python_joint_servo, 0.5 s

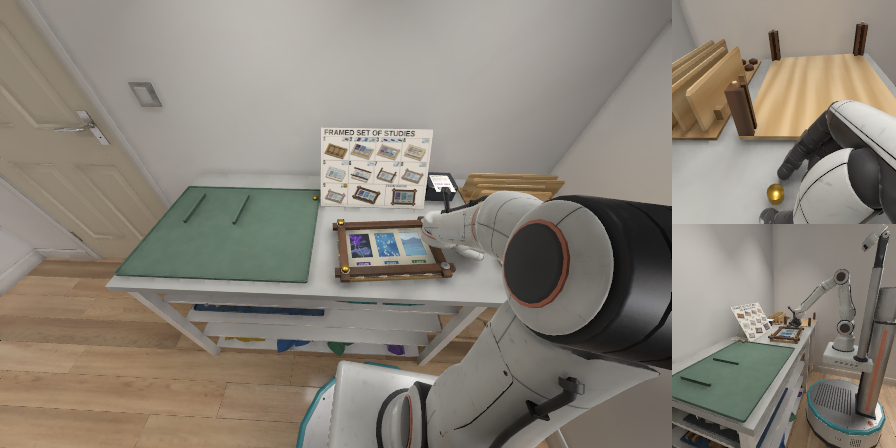R joints 5 5 131 -96 43 162, 609 -183 21, 64 -5 -77, -8 -100 0, 23, tips 22 34 176, 22 95 178, 9 63 100, -14 58 88, -31 56 80. Torso joints 340. Base. Camera 21 168 609, 70 10 -71, 15 -99 0
arm.servo_j([0.091, 0.089, 2.292, -1.682, 0.748, 2.834])
arm.gripper.move(0.023)
arm.move_thumb(0.022, 0.034, 0.176)
arm.move_index(0.022, 0.095, 0.178)
arm.move_middle(0.009, 0.063, 0.100)
arm.move_ring(-0.014, 0.058, 0.088)
arm.move_little(-0.031, 0.056, 0.080)
torso.move(0.340)
base.move(0.000, 0.000, 0.000)

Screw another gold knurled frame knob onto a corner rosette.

arm.servo_j([0.107, 0.040, 2.209, -1.414, 0.765, 2.406])
arm.gripper.move(0.018)
arm.move_thumb(0.021, 0.039, 0.176)
arm.move_index(0.021, 0.094, 0.178)
arm.move_middle(0.009, 0.063, 0.104)
arm.move_ring(-0.014, 0.058, 0.092)
arm.move_little(-0.030, 0.056, 0.084)
